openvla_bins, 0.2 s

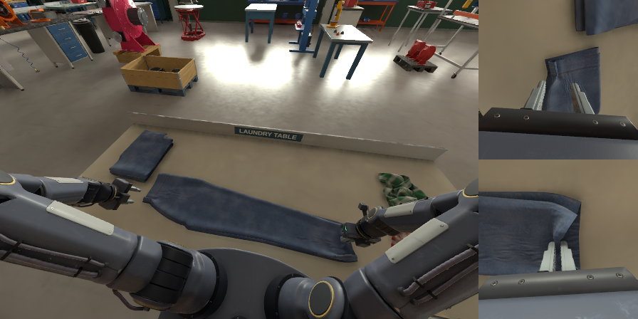R 449 338 673, -6 65 76, 98 19 -9, 8. L -468 161 709, 8 29 95, 43 -87 23, 44. Base. Head 11 49. Camera 1582, 0 -66 -75

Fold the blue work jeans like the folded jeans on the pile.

126 119 118 128 130 126 10 128 128 128 128 128 128 101 128 128 128 128 128
